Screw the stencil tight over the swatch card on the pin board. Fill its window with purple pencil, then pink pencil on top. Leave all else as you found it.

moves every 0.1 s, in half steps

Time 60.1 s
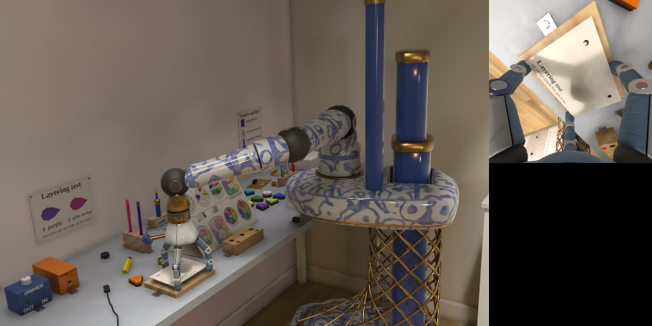C515 R449654553500600500512500599123t500428647i561534646m441532647e527576574

R499500501
hold
hold
hold
R500498500499498499500
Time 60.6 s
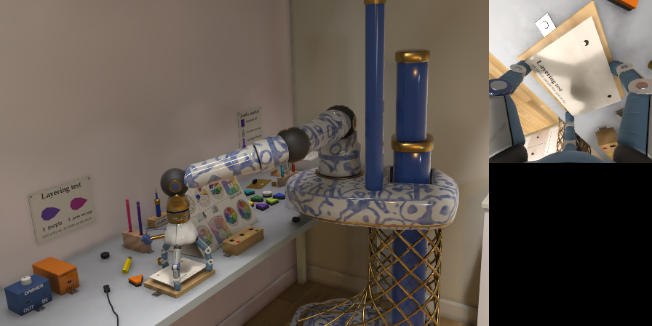C515 R449654553500600500513500599123t500428647i561534646m441532647e527576574

R501498501497498497500
hold
R501500501
hold
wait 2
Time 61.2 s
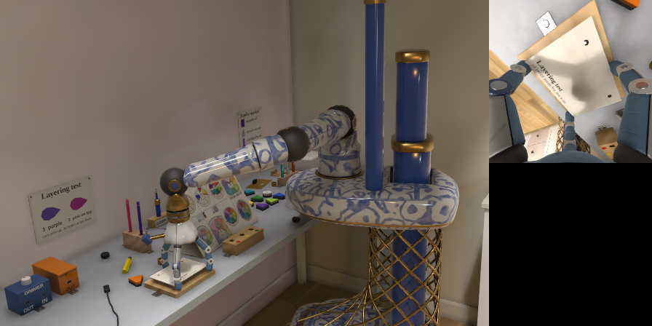C515 R450653553501600499512501599123t500428647i561534646m441532647e526576574

R500500500500498500500
R500502500
hold
hold
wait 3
